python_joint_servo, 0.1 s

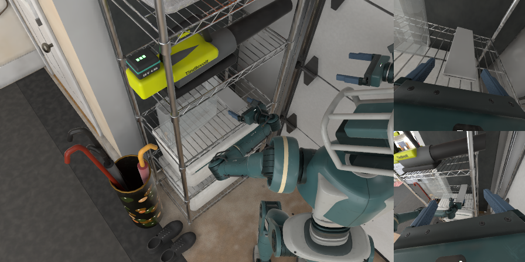R joints 154 43 -126 126 -48 8 1, 401 2 428, 43 84 -32, 89 -46 0, 110. L joints 17 37 -41 110 -29 -93 -97, 499 342 32, 64 66 -38, 72 -70 -1, 110. Torso joints 374. Camera -470 395 1284, 54 9 -84, 12 -99 -3
right.servo_j([2.696, 0.758, -2.207, 2.193, -0.837, 0.145, 0.021])
right.gripper.move(0.110)
left.servo_j([0.305, 0.638, -0.708, 1.912, -0.503, -1.618, -1.695])
left.gripper.move(0.110)
torso.move(0.374)

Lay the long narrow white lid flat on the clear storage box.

left.servo_j([0.305, 0.637, -0.709, 1.909, -0.504, -1.616, -1.693])
left.gripper.move(0.102)
